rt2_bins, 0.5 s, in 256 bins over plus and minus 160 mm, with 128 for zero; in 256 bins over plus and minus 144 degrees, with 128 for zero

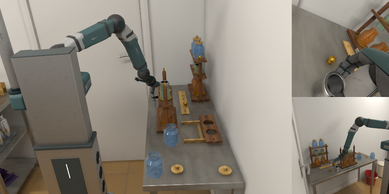R 479 -425 62, 0 0 -100, 68 -73 0, 50, tips 15 12 125, 24 78 125, 6 77 126. Base. Camera -1138 -473 847, 90 7 -43, 4 -100 -9

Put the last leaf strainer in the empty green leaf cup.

0 111 139 166 128 128 128 166 129 132 128 127 125 127 128 126 128 128 128 128
